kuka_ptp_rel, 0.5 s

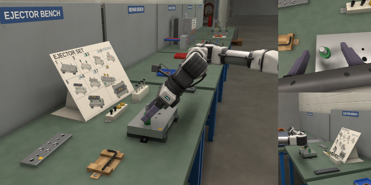R joints 14 90 -86 125 -129 92 86, 638 349 91, 61 26 -75, 39 -92 1, 76. Torso joints 611. Base. Camera 214 1009 435, 54 -78 -32, -83 -56 -2

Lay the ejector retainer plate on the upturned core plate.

PTP_REL {A1 -5.05, A2 4.99, A3 1.78, A4 -16.80, A5 17.78, A6 -4.11, A7 -34.93}
